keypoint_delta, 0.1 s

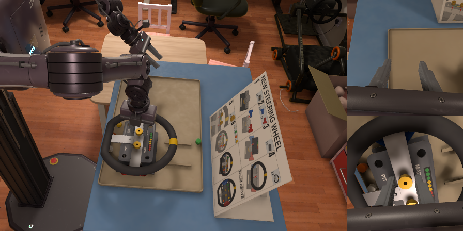R -55 825 642, 0 100 1, 98 0 -19, 34. L -4 787 978, 74 66 -14, -18 -1 -98, 48. Base. Camera 919, 6 75 66, 100 -8 0

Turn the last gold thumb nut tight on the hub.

R501500500500501474498501524 L500500500 B500500500
